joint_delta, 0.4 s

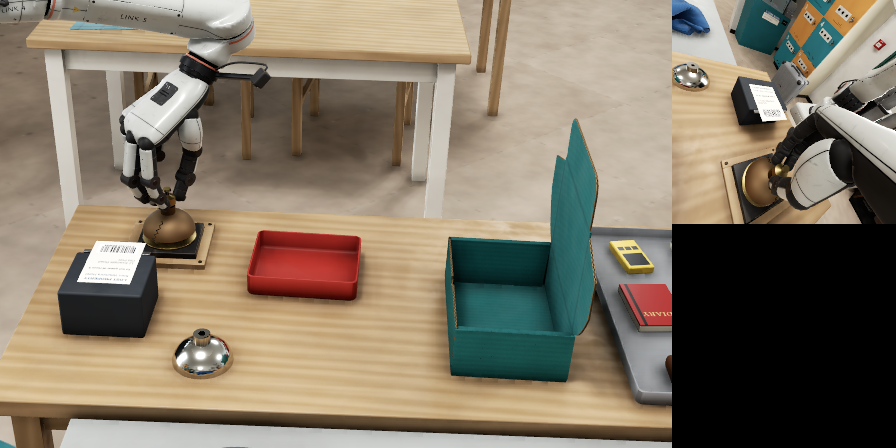R joints -28 28 77 -66 143 106, 515 179 101, -1 1 -100, -71 -70 0, 16, tips 22 46 176, 34 82 178, 8 84 178, -14 57 89, -30 56 80. Torso joints 369. Base. Camera 864 -1222 887, -5 86 -51, 100 7 3

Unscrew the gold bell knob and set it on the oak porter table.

R421373681495190345485t500511497i499496499m500495498r500501493l500502494 B500500500
